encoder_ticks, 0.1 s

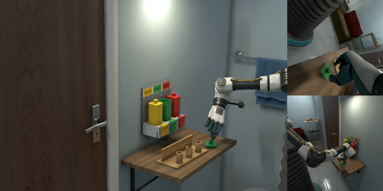R joints 2 50 78 91 -77 -115, 376 -448 51, 34 1 -94, -4 100 0, 20, tips 15 22 125, 15 71 126, 6 43 74, -10 41 66, -21 39 59. Torso joints 452. Base. Camera 523 1442 753, 9 -96 -26, -100 -9 1
2069,2617,2937,3089,1174,740,20,15,22,125,15,71,126,6,43,74,-10,41,66,-21,39,59,452,0,0,2048

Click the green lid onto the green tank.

2074,2611,2934,3078,1166,739,20,15,22,124,15,71,125,6,43,74,-10,41,65,-21,39,60,452,0,0,2048
